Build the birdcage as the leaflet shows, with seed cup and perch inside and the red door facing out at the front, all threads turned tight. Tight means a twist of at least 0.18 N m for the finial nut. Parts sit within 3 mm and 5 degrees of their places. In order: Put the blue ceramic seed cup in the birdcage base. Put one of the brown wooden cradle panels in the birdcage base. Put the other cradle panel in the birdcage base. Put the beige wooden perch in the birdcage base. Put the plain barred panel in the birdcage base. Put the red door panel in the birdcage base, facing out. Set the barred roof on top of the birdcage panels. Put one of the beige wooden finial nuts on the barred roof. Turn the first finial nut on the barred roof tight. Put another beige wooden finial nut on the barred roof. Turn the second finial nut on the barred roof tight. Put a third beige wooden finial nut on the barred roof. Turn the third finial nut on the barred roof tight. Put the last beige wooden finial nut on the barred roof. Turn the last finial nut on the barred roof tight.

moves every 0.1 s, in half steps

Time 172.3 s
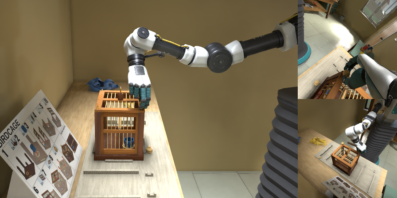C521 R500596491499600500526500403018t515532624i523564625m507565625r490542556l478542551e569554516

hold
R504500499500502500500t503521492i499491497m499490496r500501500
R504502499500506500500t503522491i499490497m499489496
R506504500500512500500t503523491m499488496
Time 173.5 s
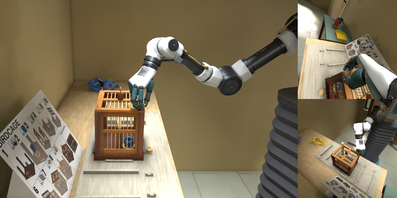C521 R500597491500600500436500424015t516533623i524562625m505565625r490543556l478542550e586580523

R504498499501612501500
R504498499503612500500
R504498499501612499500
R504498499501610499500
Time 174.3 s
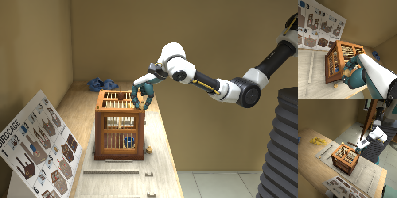C521 R500597490501600500421501561016t517533623i524563624m505565625r490543556l478542550e591579494

R503498500501610499500
R504498501501596499500
R506498500501580499500
R506498500501568499500t499521492i498491497m500487495
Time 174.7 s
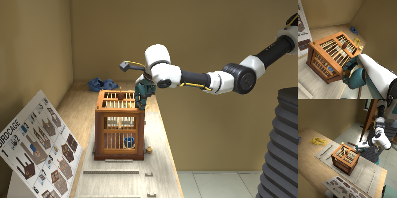C521 R499597490501600500477501597016t517533623i524563624m505565625r490543556l478542551e582564487

R506498500501550499500
R507496499500526500500
hold
hold
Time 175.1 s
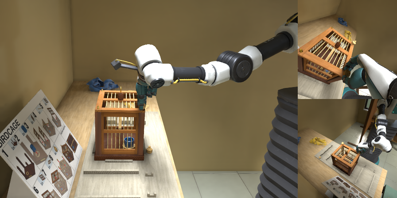C521 R499597490500600500500500600016t516533623i524563624m506565625r490543556l478542550e577555486

R507498499500490497500t499515495i499493498m500491497
R507498499500476497500t500504499i500498500m500497499
R507498499500454500500t500499500i500501500m500501500
R509498497500432500500t499497500i500503500m500504500
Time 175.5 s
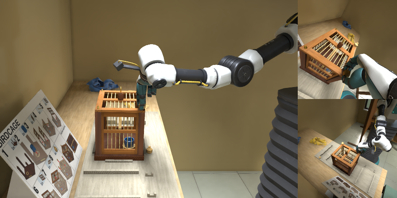C521 R499597490501600500485500599018t518532624i524564625m506565625r490543556l478542550e580561487

R509498497500416500500t499497500i500504500m500505500
R506496500500404500500
R504496501500398500500m500501500
R504496501501394501500
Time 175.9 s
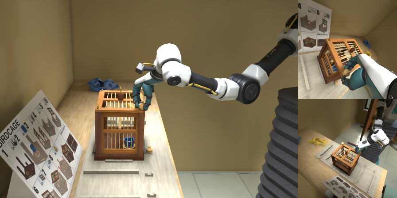C521 R500597490501600500429501570025t517529624i524568625m506570625r490543556l478542550e590578493

R504496501500394503500t499497500r500499502l500499501
R504494501499396501500t499496500r500498506l501498505
R503494503500394500500i499501500r500499504l500499504
R501494501500396500500l500499503
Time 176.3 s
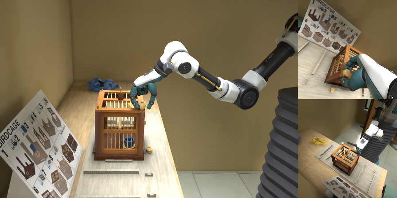C521 R501597491500600501400500504028t516525624i524568625m506569625r490541561l478540554e593585505

R503496500500394500500m501500500r500500502l500500502
R501494499499394499500
R503496500499394499500t499499501l501500502
R500494500499396499500r500500502
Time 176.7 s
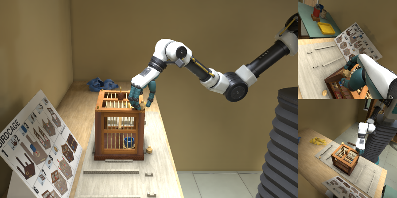C521 R500597491500600502423501436030t516525624i523569625m507569625r490542562l478540556e588582521

R501496499499396499500r500500502l500500502
R501494499499394499500r500500502l500500502
R503494500496414499500
R504492499497450500500r500499501
